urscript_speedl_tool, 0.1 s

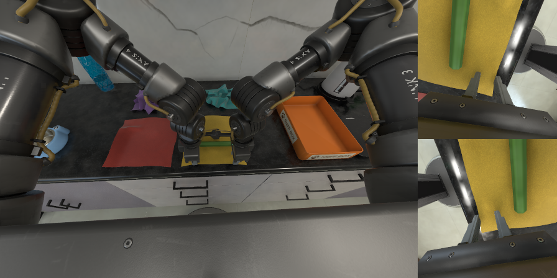R 103 497 247, 0 100 0, -4 0 100, 33. L -56 497 244, 0 100 0, 5 0 -100, 31. Base. Head -3 56. Camera 517, 0 83 56, 100 0 0

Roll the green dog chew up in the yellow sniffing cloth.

speedl(in_tool([0.001, 0.014, 0.018, 0.00, 0.00, 0.00]), a=5) # right
rq_move(179) # right
speedl(in_tool([0.003, -0.004, 0.022, 0.00, 0.00, 0.00]), a=5) # left
rq_move(183) # left
set_base([0.000, 0.000, 0.00])
set_head([0.00, 0.00])
